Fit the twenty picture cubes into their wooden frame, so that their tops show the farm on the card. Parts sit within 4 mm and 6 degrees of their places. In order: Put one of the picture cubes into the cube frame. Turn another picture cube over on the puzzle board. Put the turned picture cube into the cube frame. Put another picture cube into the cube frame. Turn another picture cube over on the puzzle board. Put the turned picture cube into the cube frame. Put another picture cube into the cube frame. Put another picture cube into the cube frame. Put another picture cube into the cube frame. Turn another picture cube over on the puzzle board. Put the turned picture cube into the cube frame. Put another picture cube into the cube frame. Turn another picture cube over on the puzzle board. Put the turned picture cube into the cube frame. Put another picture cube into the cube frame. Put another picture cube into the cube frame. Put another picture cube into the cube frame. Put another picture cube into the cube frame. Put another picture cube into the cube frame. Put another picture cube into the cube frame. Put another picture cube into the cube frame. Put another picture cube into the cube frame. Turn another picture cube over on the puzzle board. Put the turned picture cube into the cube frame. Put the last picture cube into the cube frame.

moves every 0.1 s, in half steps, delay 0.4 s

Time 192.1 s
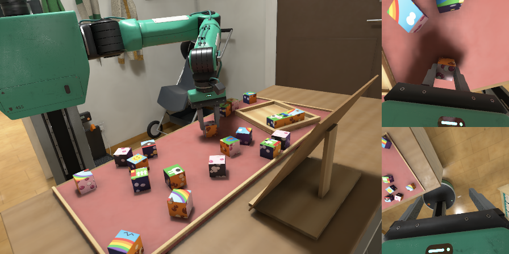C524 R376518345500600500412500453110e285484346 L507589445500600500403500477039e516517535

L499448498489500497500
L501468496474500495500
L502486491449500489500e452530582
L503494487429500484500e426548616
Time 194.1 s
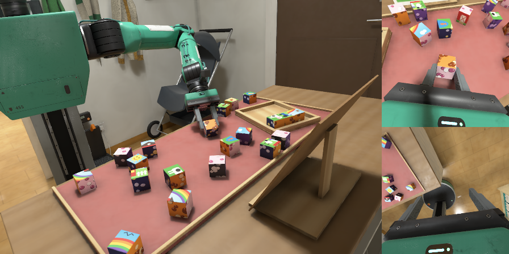C524 R376518346500600500412500453110e286484346 L508592446517567428403500477052e486528573

L498496501515500502500
L499494498529500507500
L501494498549500512500e571474435
L501494496568500514500
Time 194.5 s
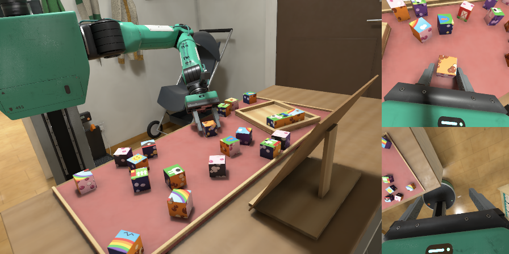C524 R376518345500600500412500453110e286484346 L508592446517568429403500477052e486528573

L501492496577500516500
L499488496576500514500
L499488498561500512500
L498490501544500509500
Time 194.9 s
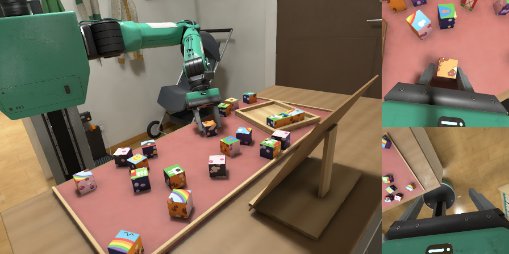C524 R376518345500600500412500453110e286484346 L508591445509591461403500477052e500522560

L499494502524500504500
hold
hold
hold
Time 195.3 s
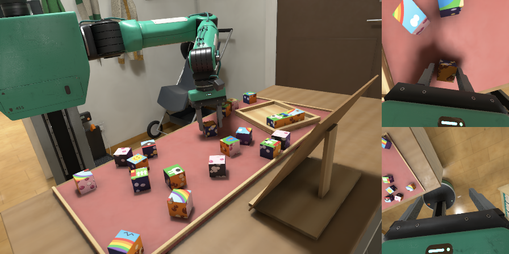C524 R376518345500600500412500453110e286484346 L508590444500600499403500478052e515517537

L494498502500498500500
L491498505500496500483
hold
hold
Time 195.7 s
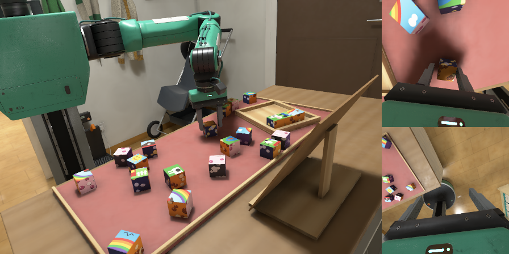C524 R376518346500600500412500453110e285484346 L508590444500600500403500478052e516517535

hold
L498494501
L498478501
L498458501
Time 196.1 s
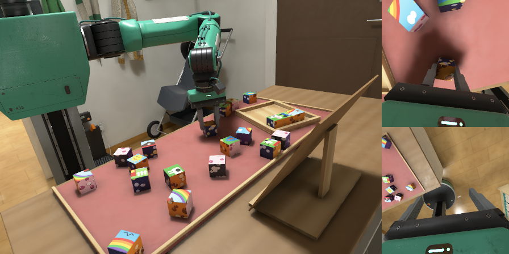C524 R376518345500600500412500453110e285484346 L507590445500600500403500476039e515517535

L498442501
L499436502498500499500
L498448501489500497500
L499468496474500495500
L501486489451500488500e453526579
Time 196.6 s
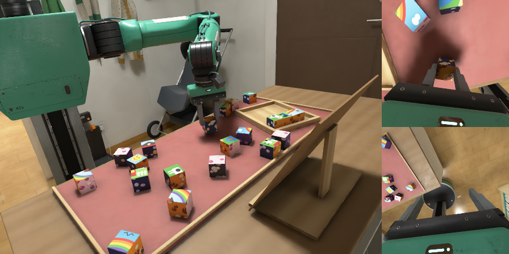C524 R376518345500600500412500453110e285484346 L507582445500600500403500476039e515517537

L504494484429502484500e427544611
L502494483421502482500
L500492485421502482500
L499490490438502486500
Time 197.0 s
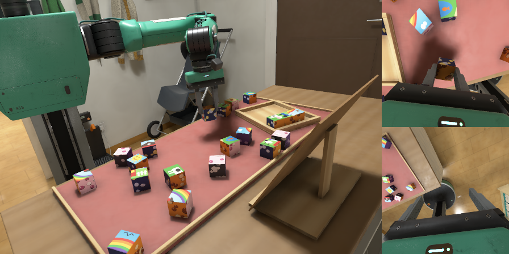C524 R376518345500600500412500453110e285484346 L508575444505598481403500476039e510519547

L498498494458502491500e445528548
L499530496478502496500
L498558501491500498509
L499562502
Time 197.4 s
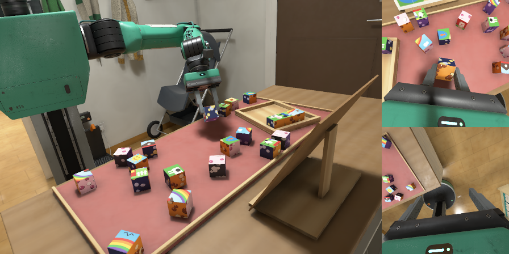C524 R376518346500600500412500453110e285484346 L509574441516575435403500477039e491528568

L497552505
L494536514e505486495
L492524523e493486506
L491522527e487492512
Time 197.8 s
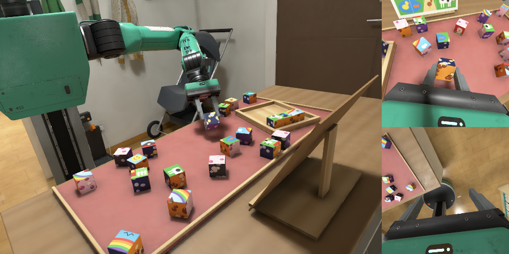C524 R376518345500600500412500453110e286484346 L509584440517568428403500477040e489530570

L492524525502502501512e487498514
L496518516e495502504
hold
L499498502
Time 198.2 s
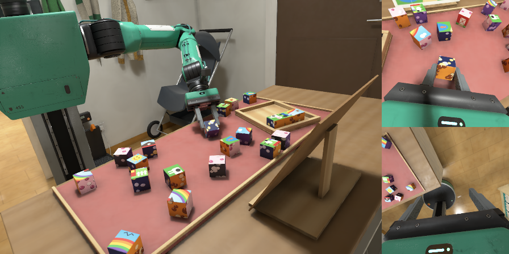C524 R376518346500600500412500453110e286484346 L508591445517567428403500477040e487528572

L499496502502498499500
L498496501513498503500
L499494498528500505500
L501494496551500511500
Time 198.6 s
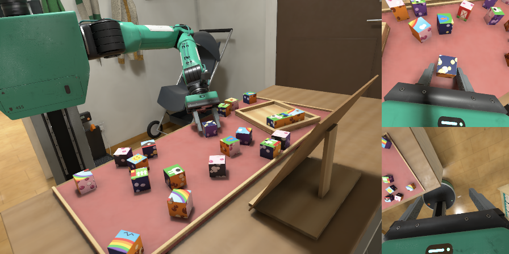C524 R376518345500600500412500453110e286484346 L508592446516568429403500478052e486528573

L501494498568500514500
L501490496577500516500
L499488496577500516500
L499488498561500512500
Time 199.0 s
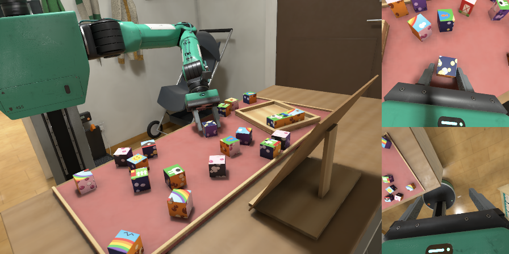C524 R376518346500600500412500453110e286484346 L508592445512585449403500477052e494524566

L498490501543500507500
L499494502522500504500
L498496501509500502500
hold
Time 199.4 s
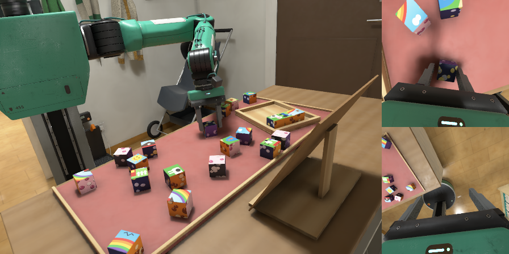C524 R376518345499600500412500453110e286484346 L508590444502599490403500478052e513518541

hold
L494500502
L492500502500500500483
hold
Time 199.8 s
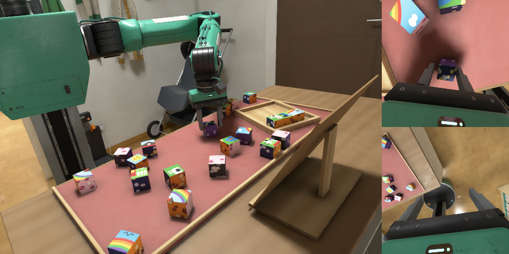C524 R376518346500600500412500453110e285484346 L508590444500600500403500478052e516517535

L497498503
hold
L498494501
L498478501
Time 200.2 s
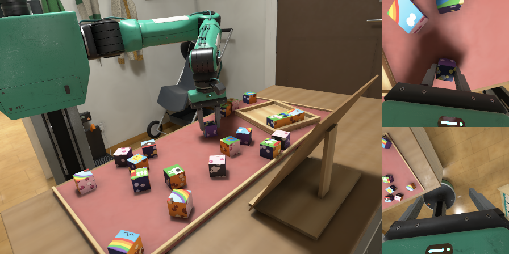C524 R376518345500600500412500453110e285484346 L508590444500600500403500478039e516517535

L498458501
L498440501
L498434501498500499500
L499448498489500497500
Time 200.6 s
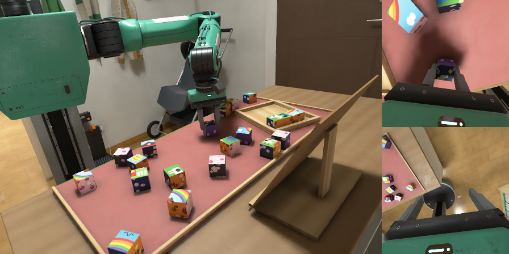C524 R376518345500600500412500453110e285484346 L508588445500600500403500478039e516517535

L501468496474500495500
Re502500499 L500486492449500489500e454528583
L501494489429500484500e425544614
L500494485419500483500e407552621
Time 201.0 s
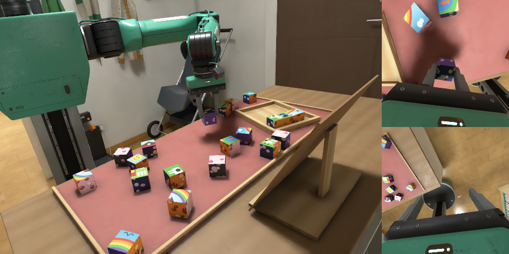C524 R376518345500600500412500453110e285484346 L508576444502600494403500478039e514517538

L501490487421500484500e400548612
L499490490439500488500e420538578
L498498494458502491500
L499530496478502496500
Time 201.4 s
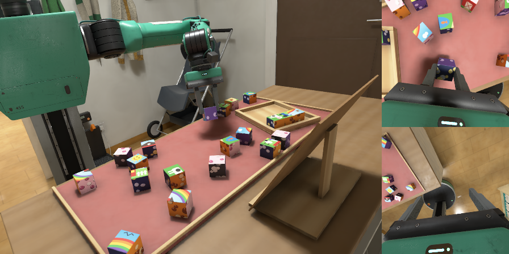C524 R376518346500600500412500453110e285484347 L509575442511588455403500477039e500524559

L498560501491500498509
L498564501
L497550505
L494534514e503488497
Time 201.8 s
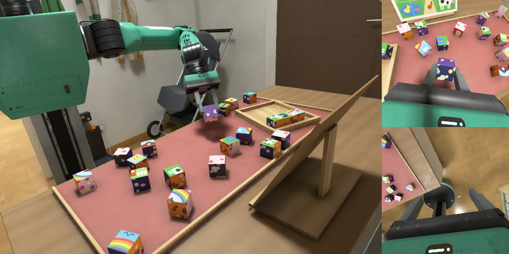C524 R376518345500600500412500453110e285484346 L509578440517568429403500477039e488530571

L492524525
L491522527
L492524525502500501512
L496516516
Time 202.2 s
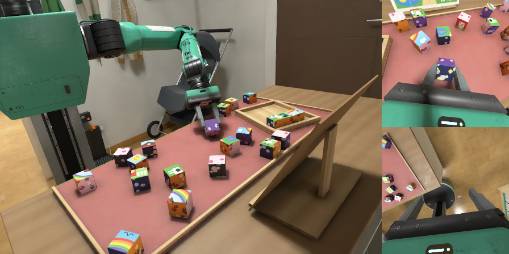C524 R376518345500600500412500453110e286484346 L509588442517567428403500477040e489529570

L500506506
hold
L498498501502500499500
L498496501513500501500
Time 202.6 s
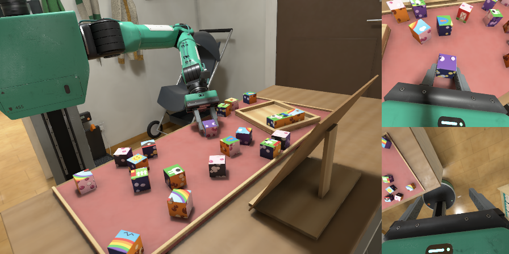C524 R376518345500600500412500453110e285484346 L508592446517568429403500477052e486527573

L500494500528500505500
L501494498551500511500
L503492495568500514500e597474399
L500490494577500516500
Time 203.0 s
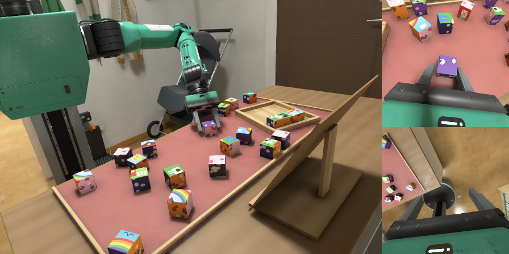C524 R376518346500600500412500453110e285484346 L508592446516570431403500477052e488527572

L499488496576500514500
L498490499561500512500
L498490501544500509500
L499492502522500504500
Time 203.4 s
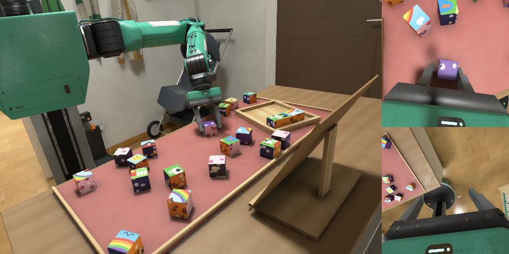C524 R376518345500600500412500453110e286484346 L508591445507594467403500477052e505521554

L498496501508500500500
hold
L498498501
hold
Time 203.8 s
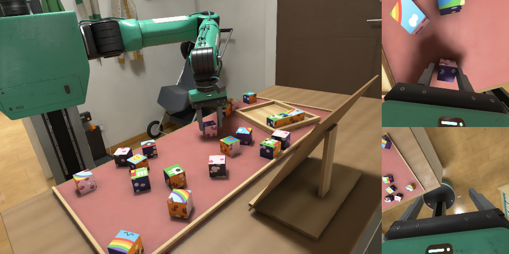C524 R376518345500600500412500453110e285484346 L508590444500600499403500478052e515517536

L495498504500498500500
L491498505500498500483
hold
L494498502
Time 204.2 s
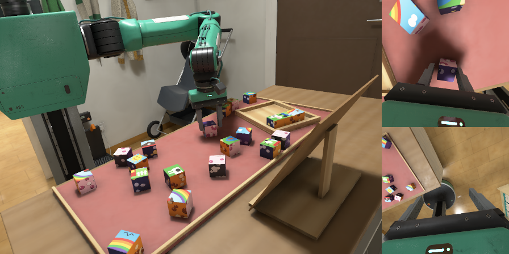C524 R376518345500600500412500453110e285484346 L508590444500600500403500478052e516516535

hold
L498494501
L498478501
L498460501
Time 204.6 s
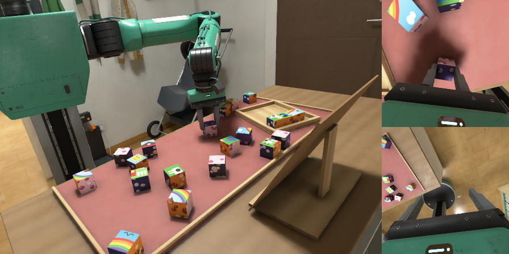C524 R376518345500600500412500453110e285484346 L507590445500600500403500477039e516517535

L498442501
L498434501498500501500
L499448498487500497500
L501468496473500493500
L502486491451500488500
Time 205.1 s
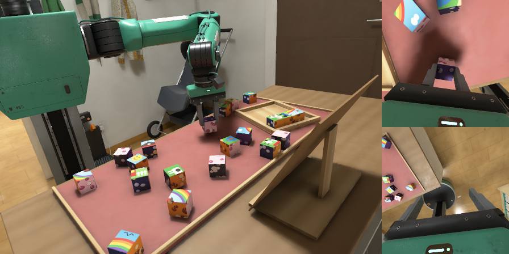C524 R376518345500600500412500453110e285484346 L507583445500600500403500477039e515516536

L503494487432500486500e429542611
L503494487421502482500e406550627
L502490485421502482500e401550614
L499490490436502486500e418536579
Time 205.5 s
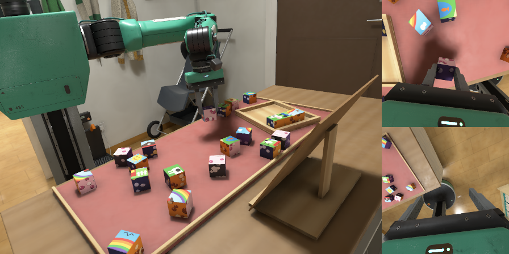C524 R376518345500600500412500453110e285484346 L508575443507597475403501477039e510519546

L498498492456502491500e445524548
L499530496e478516518
L500558500494500500509
L498564501
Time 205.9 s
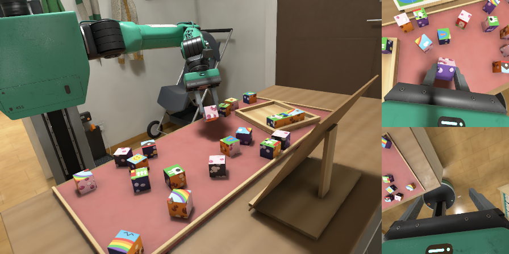C524 R376518346500600500412500453110e285484346 L509574441516572433403501477039e491528568

L497552505
L494536514e504486499
L492524525e492482510
L491522527
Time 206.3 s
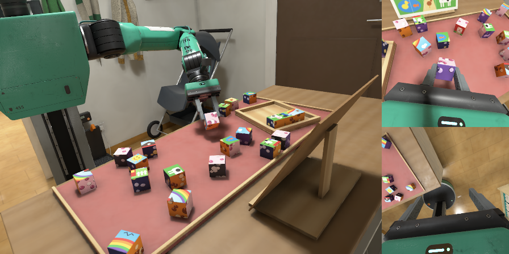C524 R376518345500600500412500453110e286484346 L509584440517568429403500477040e489530570

L492524525500500500512
L496516516
hold
hold
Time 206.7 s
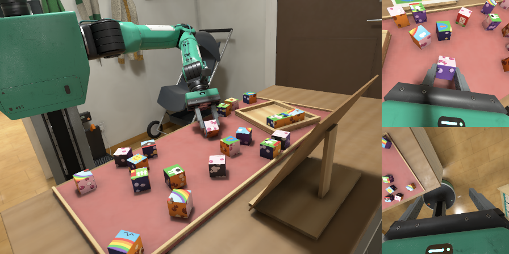C524 R376518346500600500412500453110e286484346 L508591445517568429403500477044e487527572

L498496501502500499500
L498496501513500503500
L500494500529500507500
L501494496551500511500
